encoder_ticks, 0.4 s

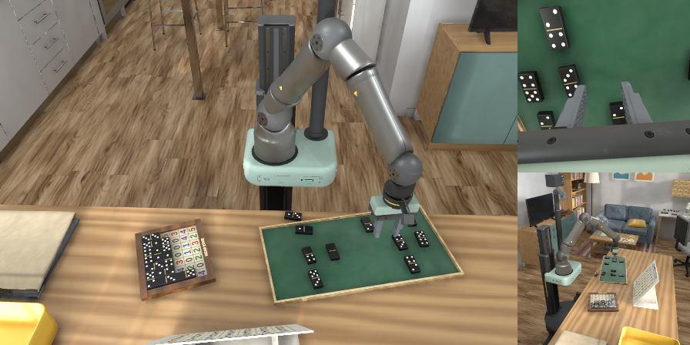R joints -45 28 -8 102 5 50 25, 441 314 71, 0 0 -100, 16 -99 1, 41. Torso joints 409. Base. Camera 1161 41 912, -75 -7 -66, -7 100 -3
1541,2367,1955,3213,2101,2617,2333,41,409,0,0,2048

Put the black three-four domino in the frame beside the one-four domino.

1495,2408,1963,3165,2107,2624,2320,41,409,0,0,2048
